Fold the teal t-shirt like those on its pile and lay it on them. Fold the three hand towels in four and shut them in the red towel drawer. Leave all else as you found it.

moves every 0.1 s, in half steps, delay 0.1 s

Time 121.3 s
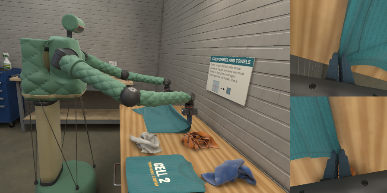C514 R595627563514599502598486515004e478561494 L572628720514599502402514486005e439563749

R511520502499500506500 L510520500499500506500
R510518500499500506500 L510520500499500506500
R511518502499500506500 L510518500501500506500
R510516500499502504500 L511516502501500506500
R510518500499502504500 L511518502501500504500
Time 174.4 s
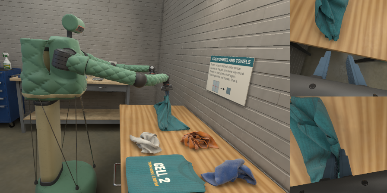C514 R566608689521598503597479514006e489549578 L530591750509579439401500485040e396547787

R494462501 L540532500477500496507
R494462501 L540532500477500496500
R494464501 L540534498477500496507
R494474501 L540536498477500496500
R496488499 L540534498477498496506
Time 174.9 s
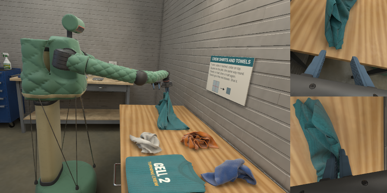C514 R565600690521598503597479514006e490545577 L541601751511564424401500486054e406556779

L540534500477498496500
L536532500477500498500
L522518497488500498500
L505502495
hold
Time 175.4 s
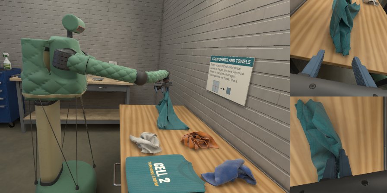C514 R565600691521598503597479514006e490544578 L550610751512550414401500486060e419564768

hold
L498496498500500500500
hold
hold
R500498498
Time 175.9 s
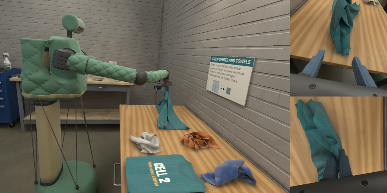C514 R565599690521598503597479514006e490544577 L550609751512550414401500486060e419564767

hold
hold
hold
R497494496
hold
hold
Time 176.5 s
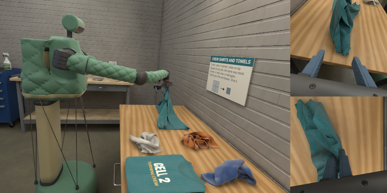C514 R565599690521598503597479514006e490544578 L550609751512550414401500486060e419564768

hold
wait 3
R496480499 L498500490502500500500
R496466501 L500506486504500499500
R496456501 L499508482506500501500
R494460501 L499508482508500501500
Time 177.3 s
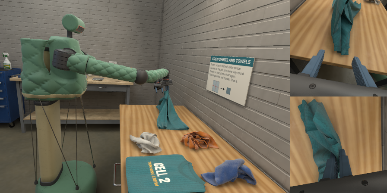C514 R565595691521598503597479514006e490542577 L550611750512551415401500486060e419565767

R494458501 L499510482508500501500e529498477
R496458501 L499510484506500501500e528500475
R496456501 L499508484506500501500e531500477
R494458501 L501508482506500501500
R494458501 L501508484506498501500
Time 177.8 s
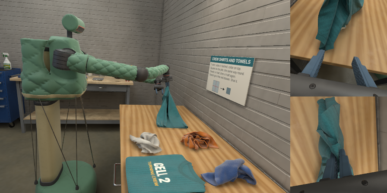C514 R564585692521598503597479514006e491537578 L551614746512557418401500486060e419564768

R494458503 L499508482506500501500
R494458503 L497510484508500499500
R494460501 L499508484506500499500
R496472499 L498504490
hold
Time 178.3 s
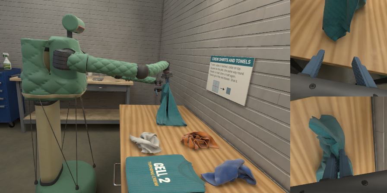C514 R564576693521598503597479514006e491532578 L551617742512561421401500486060e418564768

L498496498502500500500
hold
hold
L497496496
hold
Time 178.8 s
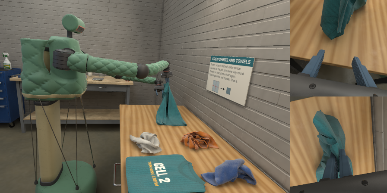C514 R564576693521598503597479514006e491532579 L551617742512561422401501486060e419564768

R495494497
L497496496
hold
hold
hold
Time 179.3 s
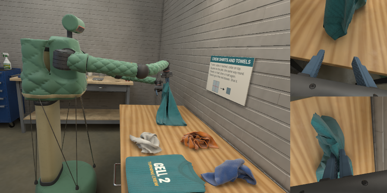C514 R563575693521598503597479514006e491532578 L551618742512561422401501486060e419565768

hold
hold
hold
hold
hold
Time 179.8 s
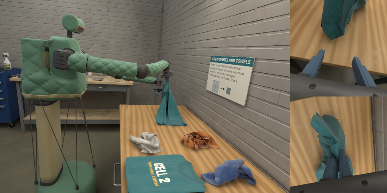C514 R563575693521598503597479514006e491532578 L551618742512561422401501486060e418565768

hold
hold
hold
hold
hold
hold
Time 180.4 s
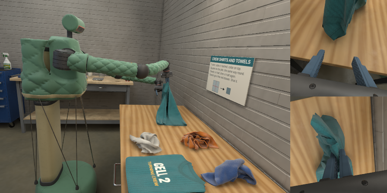C514 R563575693521598503597479514006e491532578 L551618742512561422401501486060e418565768

hold
hold
hold
hold
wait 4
L499484484500500500497
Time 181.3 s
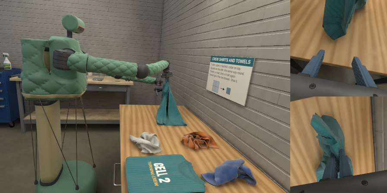C514 R563575693521598503597479514006e491532578 L551618742512561422401501486060e418565768

L501474469500500500504
L502468461
L500468462
L502468461
L502468461500500500494
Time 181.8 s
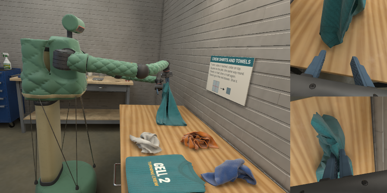C514 R563575693521598503597479514006e491532578 L552612734512561422401500486054e418564769

L502468461e525494482
L500470464500500500497e524492484
L502468463
L500472464
L500480476
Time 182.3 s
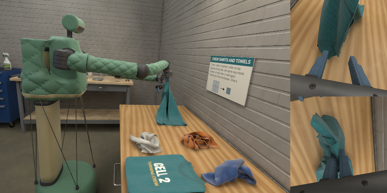C514 R563575693521598503597479514006e491531578 L553605725511561422401500486045e418562769

L498490490
hold
hold
hold
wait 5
L499504482
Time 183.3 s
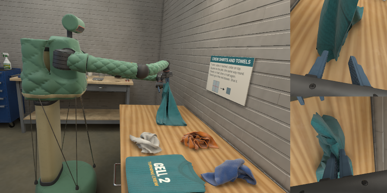C514 R563575693521598503597479514006e491531578 L553604723511561422401500486045e419561769

L501514467
L503520457
L504518459
L502518459
L502518463e526514472
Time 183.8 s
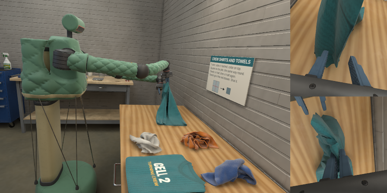C514 R563575693521598503597479514006e491531578 L554608716511561422401500486045e420564767

L502518463e528512471
L502516463
L500508474
hold
hold
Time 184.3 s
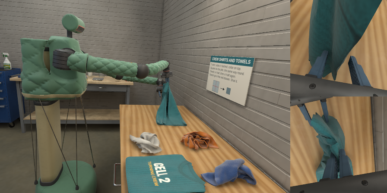C514 R563575693521598503597479514006e491531579 L555613707511561422401500486045e422567764

hold
L498496498
hold
hold
L498496500
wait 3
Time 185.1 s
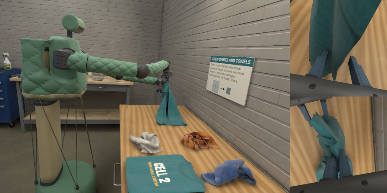C514 R563575693521598503597479514006e491531579 L555613708511561422401500486045e422567764

hold
L497496496500500500478
hold
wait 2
L500496498500500500477
hold
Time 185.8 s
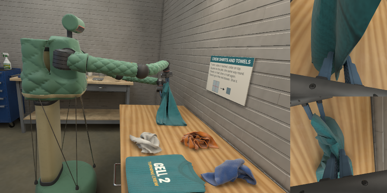C514 R563575693521598503597479514006e491531579 L555613708511561422401500486023e422567764

hold
hold
hold
hold
hold
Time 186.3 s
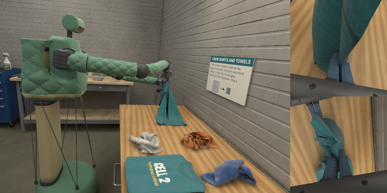C514 R563575693521598503597479514006e491531579 L555613708511561422401500486003e422567764

hold
R493498497e492512528
R481510493e494522515 L500494498
R466526489e496532503 L502494500
R459536484500500502500 L504492499
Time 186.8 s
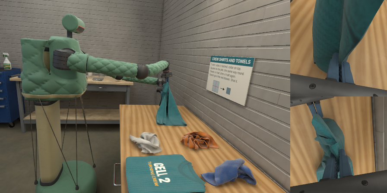C514 R562576693521598503597479514006e491533578 L555613708511561422401500486003e422567764

R459536484 L504494499
R459534486 L504494499
R459536486 L504494501
R459536486500500502500
R459534486 L504494499
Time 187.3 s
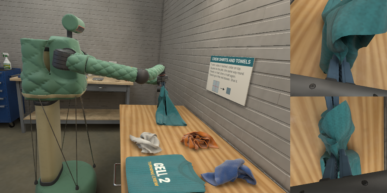C514 R552587689520598503597480514006e492541570 L557612708511561422401500486003e423566763

R457536485 L504494499
R459536486 L504494499
R457536487498500502500 L504494499
R459536486 L504494499
R459534486 L504494499
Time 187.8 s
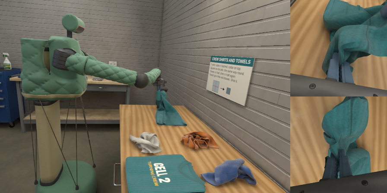C514 R542597686519598503597481514006e492548564 L558612709511561422401500486003e425566762

R459534486500500502500 L502494500
R459536486e489540498 L502492500
R461534486 L502494500
R474520490 L502494500
hold
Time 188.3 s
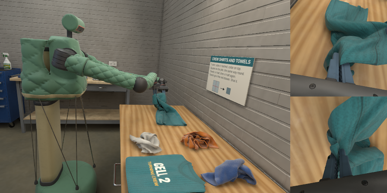C514 R532607683518598503597482514006e490555559 L559611709511561422401500486003e426566761

hold
hold
hold
R497496496500500500540
R497498496500500500540
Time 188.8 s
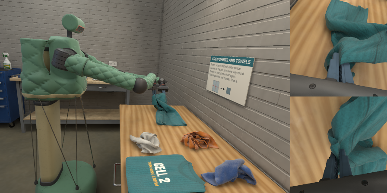C514 R531608683518598503597482514006e490556558 L560611709511561422401500486003e426566761

R497498496500500500540
R498496498500500500539
hold
hold
R497496496
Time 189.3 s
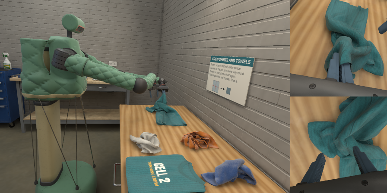C514 R531608683518598502597482514060e490556558 L560611709511561422401500486003e426566761

R495488493
R494476489
R493458481
R492446473
R491440467
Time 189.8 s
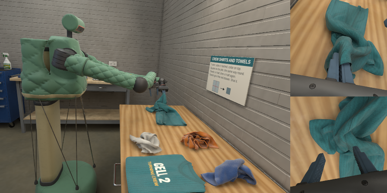C514 R530602680518598503597482514060e491554556 L560611709511561422401500486003e426566761

R490442465
R492450463
R496466460500500502503
R502480461
R504490461499500504500
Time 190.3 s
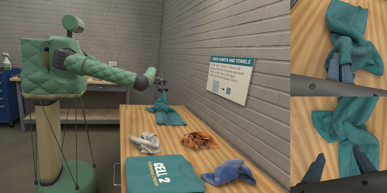C514 R528591671517598503597482514060e493549547 L560611709511561422401500486003e426566761

R506496461499500504495
R509498458499500504500
R513496455499500504500
R515496453501500504495
R516496451501500504500
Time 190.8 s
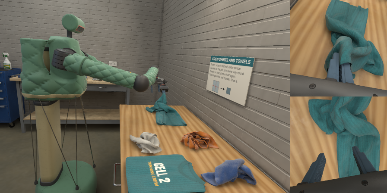C514 R531590661514599502598486514057e492548538 L560611709511561422401500486003e426566761

R518498450499500504500
R522498450499500504500
R526498447
R530496445501500504500e494512475
R531496442499500504503e495510479
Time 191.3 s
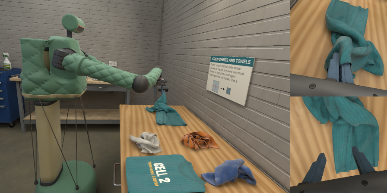C514 R538590648511599502598489514057e492548528 L560611709511561422401500486003e426566761

R533498442499500504500e497502480
R535496440499500504497e497498478
R539496437
R540496437501500504493
R544498434
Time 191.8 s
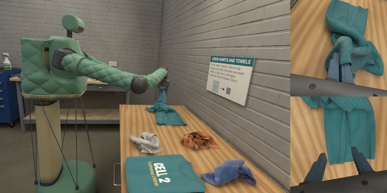C514 R548590633507600501599493515053e490548519 L560611709511561422401500486003e426566761

R546498432499500504500
R550496431
R553496429499500504500
R555496426
R559496424501500504503
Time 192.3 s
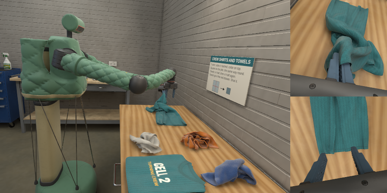C514 R561590616503600500599497515053e489546510 L560611709511561422401500486003e426566761

R560496421
R561496423498502502495
R539496451
R513496480500500500500
hold
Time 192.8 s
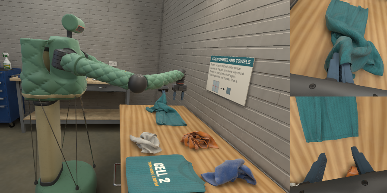C514 R574590600500600500599500514050e488543506 L560611709511561422401500486003e426566761

L498496498
hold
hold
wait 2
R500498498
R500498500
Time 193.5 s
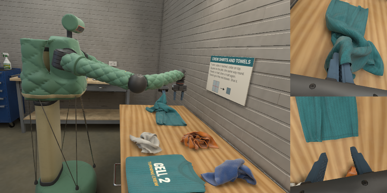C514 R574590599500600500599500514050e488543505 L560611709511561422401500486003e426566761

hold
R498498498
hold
R499500496500500500503
R514526496500500502500
R532558495500500502496
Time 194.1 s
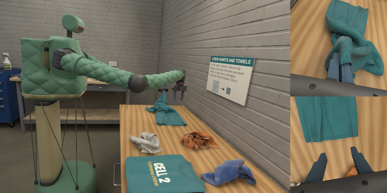C514 R575591600500600500599500514053e488543506 L560611709511561422401500486003e426566761

R539578494500500502500
R539574494498500502500
R537572492498500502500
R534566495500500502500
R531562493500500502500
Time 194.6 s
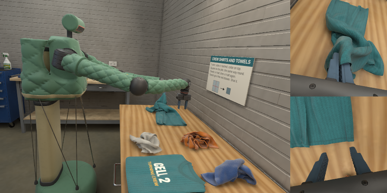C514 R585611598497600499599503514048e489549515 L560611709511561422401500486003e426566761

R528558496500500502496
R525554494
R523554494500500502495
R519550495
R515546495500500502500
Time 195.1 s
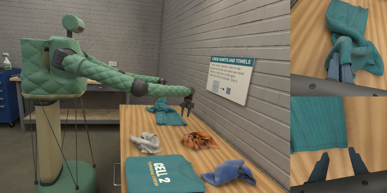C514 R593626598494600499599506514043e490554526 L560611709511561422401500486003e426566761

R514540496
R510536496498500502500
R506534497
R502528498500500502503
R497526496
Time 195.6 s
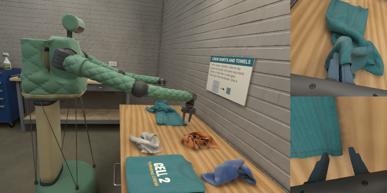C514 R597637597492600499599508514043e490557536 L560611709511561422401500486003e426566761

R495522497500500500500
R495520495500500500495
R496516499
R496512499
R496510499500500498500
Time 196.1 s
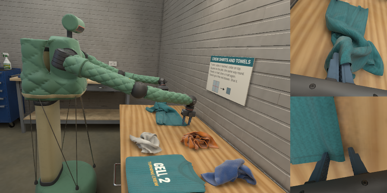C514 R596644597491600499599509514041e489560540 L560611709511561422401500486003e426566761

R496504499
R496502499
hold
hold
R496502499500500500486
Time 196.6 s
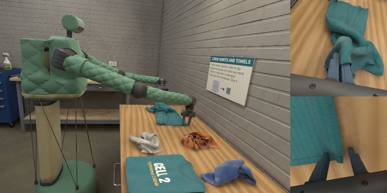C514 R597644597491600499599509514040e489561541 L560611709511561422401500486003e426566761

hold
hold
R495502497
R495502497502500498490
R495502497502500498490
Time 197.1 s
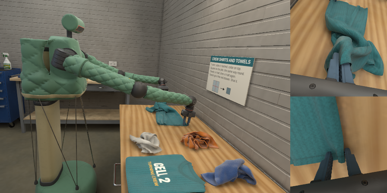C514 R596644597491600498599509514018e489560542 L560611709511561422401500486003e426566761

R495502497500500500494
R497502496500500500500
hold
R495504497
R495504497502500498494
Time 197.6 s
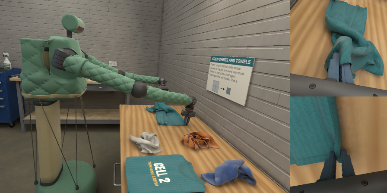C514 R597644597491600498599509515012e489560542 L560611709511561422401500486003e426566761

R495502497502500498494
hold
R495504495500500500500
hold
hold
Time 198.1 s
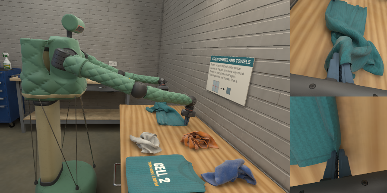C514 R596644597491600499599509515004e489560541 L560611709511561422401500486003e426566761

hold
hold
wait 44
R494480487500500498500 L498494498
R490458477501500496500 L496492501
R489440471501500494495 L496488501
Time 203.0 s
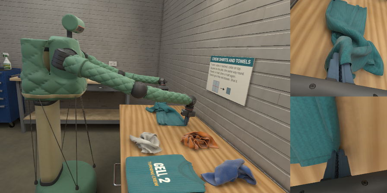C514 R596642596492600498599508515003e489560539 L560611709511561422401500486003e426566761

R486436474501500494500 L494482501
R484432474501500496500 L494480503
R484434474501500496500e498490476 L494480503
R484434474501500496500 L494478501
R483434472501500496500 L494474501
